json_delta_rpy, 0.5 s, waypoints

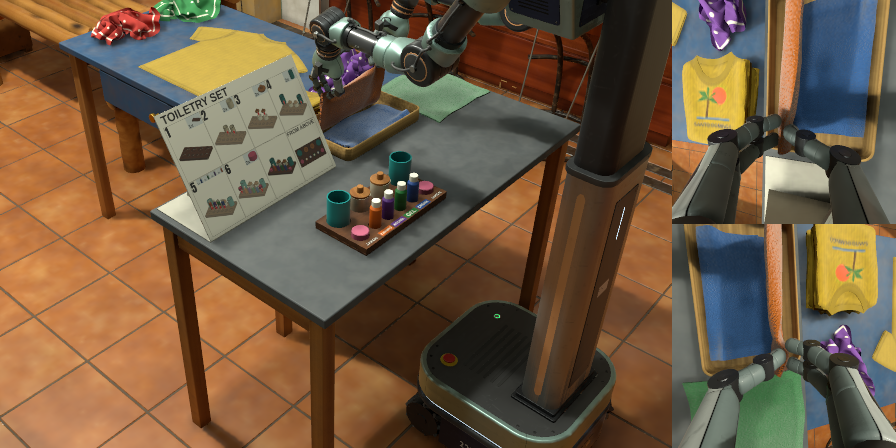R 616 -93 153, 25 26 -93, 96 0 26, 0, tips 0 -6 142, 12 9 146, -12 9 145. L 617 104 134, 25 -25 -93, -97 0 -26, 2, tips 0 8 143, 12 -11 146, -12 -11 146. Base. Camera -670 1475 1117, 54 -59 -60, -73 -68 1

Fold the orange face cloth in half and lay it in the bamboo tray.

{"right": {"position": {"x": -6.2, "y": -0.5, "z": -11.3}, "rotation": {"roll": -0.3, "pitch": 0.4, "yaw": 0.0}, "thumb": {"thumb_x": 0.0, "thumb_y": 13.8, "thumb_z": -7.2}, "index": {"index_x": 0.0, "index_y": -13.4, "index_z": -6.1}, "middle": {"middle_x": 0.0, "middle_y": -12.1, "middle_z": -5.5}}, "left": {"position": {"x": -7.0, "y": 0.1, "z": -8.4}, "rotation": {"roll": 0.5, "pitch": 0.3, "yaw": 0.1}, "grip": 0.00, "thumb": {"thumb_x": 0.0, "thumb_y": -14.3, "thumb_z": -7.4}, "index": {"index_x": 0.0, "index_y": 14.9, "index_z": -6.4}, "middle": {"middle_x": 0.0, "middle_y": 13.9, "middle_z": -6.1}}}
